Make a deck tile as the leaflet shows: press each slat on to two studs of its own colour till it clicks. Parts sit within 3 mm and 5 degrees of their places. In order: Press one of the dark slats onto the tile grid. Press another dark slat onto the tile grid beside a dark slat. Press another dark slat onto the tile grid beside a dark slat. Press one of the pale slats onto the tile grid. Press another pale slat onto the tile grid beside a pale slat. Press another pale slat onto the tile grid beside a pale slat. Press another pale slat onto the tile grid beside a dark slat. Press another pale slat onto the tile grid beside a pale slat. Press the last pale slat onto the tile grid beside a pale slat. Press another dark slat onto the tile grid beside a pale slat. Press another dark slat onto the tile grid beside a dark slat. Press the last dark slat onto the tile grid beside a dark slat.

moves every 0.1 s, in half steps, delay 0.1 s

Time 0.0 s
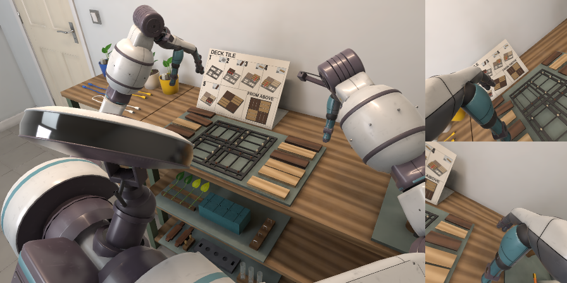C535 R587623448500600500570500572119t521486652i530630654m506630655e598619328 L467608527501600500430501428119t521513652i530370654m506370654e387646487

hold
B495499500
B484497500
B474496500
B472496500
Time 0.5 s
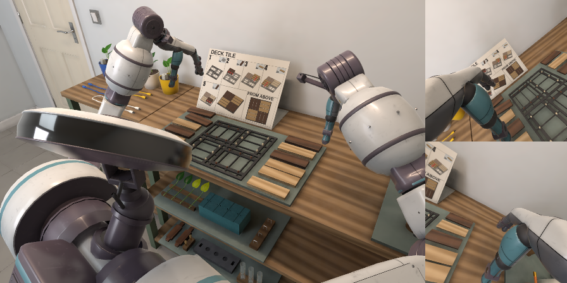C535 R585625446500600500570501572119t521486652i530630654m506630655e596619326 L466609525500600500430500428119t521513652i530370654m506370654e386646485

B482497500
hold
hold
hold
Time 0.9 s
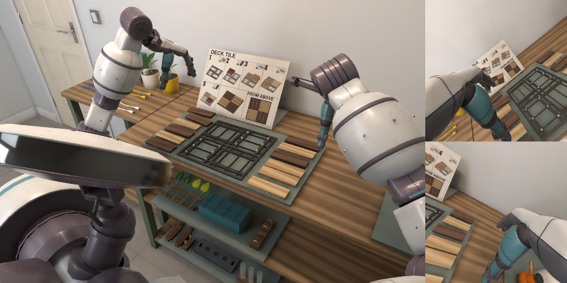C535 R580622438501600501570499572119t521486652i530630654m506630655e592619319 L460607517501600501431502428119t521514652i530370654m506370654e381646478

hold
hold
hold
hold
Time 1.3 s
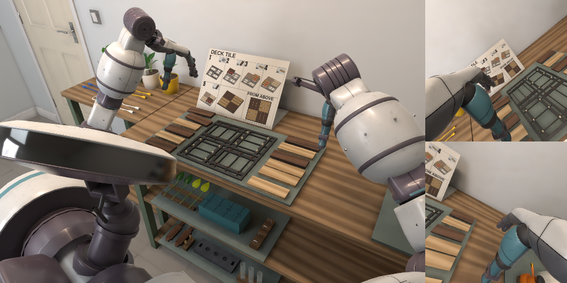C535 R581623440500600500570500572119t521486652i530630654m506630655e592619320 L461608518501600500430501428119t521514652i530370654m506370654e381646479

hold
hold
hold
R499488498 L490506495500498500500t500498501i500502501m500503500e480500496
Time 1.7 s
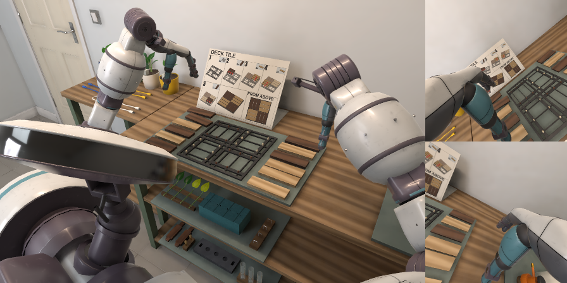C535 R581624440500600500570500572119t521486652i530630654m506630655e592619320 L462608519501600500430501428119t521514652i530370654m506370654e381646479

R500478500 L479516494500496500500t500494501i500506501m500506500e455498491
R498460501 L457530491500494500500t500491501i500509501m500509500e410494481
R497450499 L441542486500492500500t500490501i500510500m500511500e379488470
R498456486500502500500 L431548481500490500500t500490500i500510500m500511500e371492460
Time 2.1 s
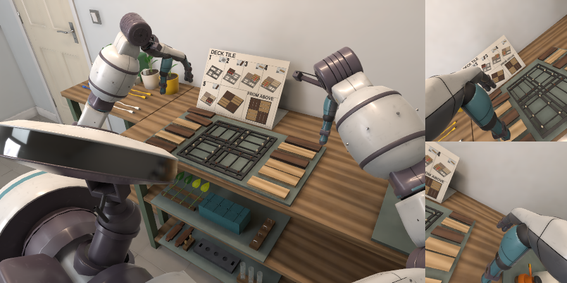C535 R581618440500600500570500572119t521486652i530630654m506630655e592617321 L456613517500600501433501426108t522506653i530379655m506377654e372645477

R498472475 L430550479497488499500t500489500i500510500m500511500e371486452
R502488468500504500500 L437548481497490499500t500489500i500510500m500511500e366464445
R500496462500504500500 L451540486498492501500t500489500i500511500m500511500e380448447
R499498458500506500500 L463532489498494501500t500489500i500511500m500511500e412458455
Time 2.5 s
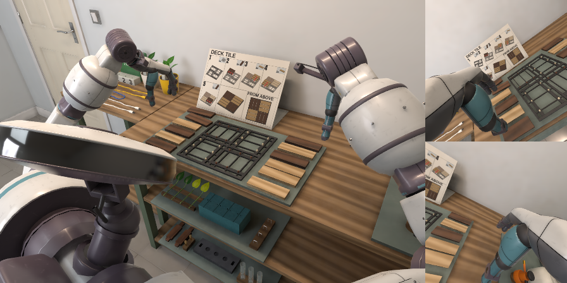C535 R581613435500600500571500570119t521486652i530630654m506630655e592614319 L442623513500600501438500421081t522493653i530392655m506391654e344641467

R500500456498506501500 L469530489500496500500t500490500i500511500m500511500e447492467
R502502453498506501500e507488458 L470532491500496500500t500490500i500510500m500510500e466518473
R499502437498508501500e511476436 L473544494498496501500i500505500m500505500e482544478
R498498416500510500500e510472415 L475554495498496501500t500498500i500503500m500503500
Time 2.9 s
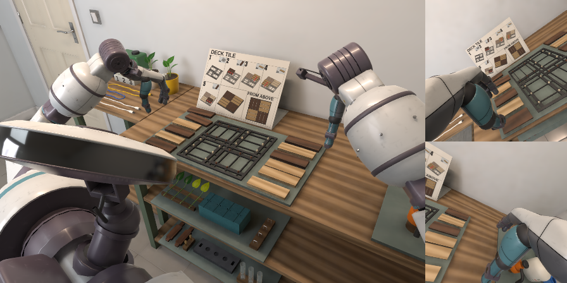C535 R581613425500600500574500567119t521486652i530630654m506630655e594613311 L436629511500600501441501419056t522481653i530405655m506405654e331638459

R498498398500512500500e507470399 L483562493t500498500
R500500391498512501500e503474394 L492566496500498500500i500504500m500502500
R500498389499514503500e499490401 L499568498t500491499i500507499m500504499
R498500389499514503500e494488399 L500570500t500499500i500501500m500501500
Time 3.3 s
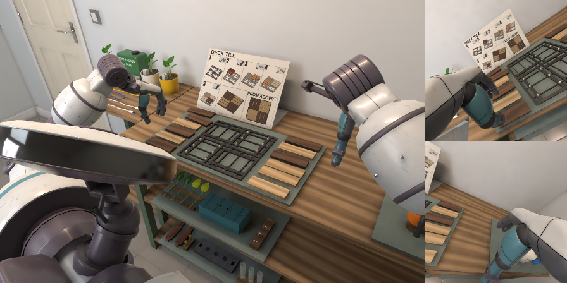C535 R581613404501600501580499560119t521486652i530630654m506630655e595608291 L433642510501600500443501418050t522478653i530408655m506407654e331653455

R498500396499512503500e487476397 L501568502i500498500m500499500
R498500402498512501500 L500568500i500496500
R498498423498510501500 L499562498i500498500
R500500448 L502558499
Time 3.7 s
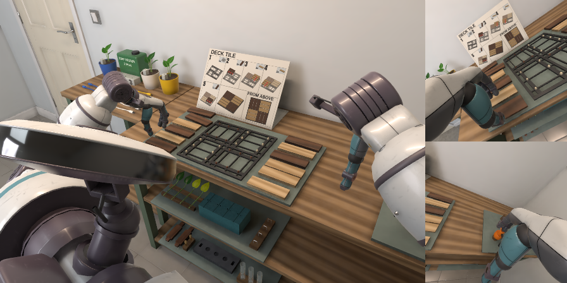C535 R580613385501600501584499554119t521486652i530630654m506630655e593605270 L433655510501600500443501418049t522477653i530408655m506407654e331664450

R502500474 L501544502
R501500491498502501500 L501530502
L500514500
hold
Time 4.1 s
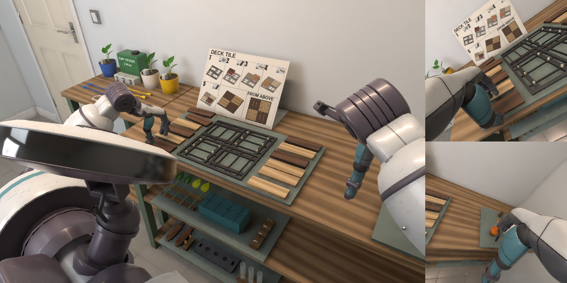C535 R580613378501600501586499551119t521486652i530630654m506630655e592606263 L433664510500600500443500418050t521477653i530407655m506407654e331671446

hold
L500500500
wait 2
L500502500
L503510503
L506520506502500499500
